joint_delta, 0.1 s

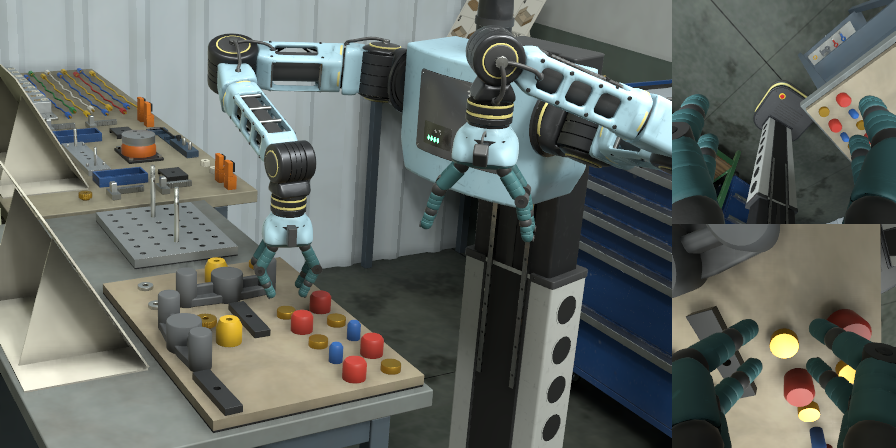R joints 94 44 -112 120 -98 72 108, 381 -133 68, 0 0 -100, -86 52 0, 39, tips 19 -27 131, 19 28 131, -19 28 131, -19 -27 131. L joints 115 66 -89 102 105 -111 164, 433 317 334, 0 0 -100, 57 -82 0, 112, tips 19 66 131, 19 -66 131, -19 -66 131, -19 66 131. Torso joints 754. Base. Camera 1522 1199 831, -64 -68 -35, -74 67 5

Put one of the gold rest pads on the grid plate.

R491498493497488492502501i500500500m500500500r500499500 B500500500
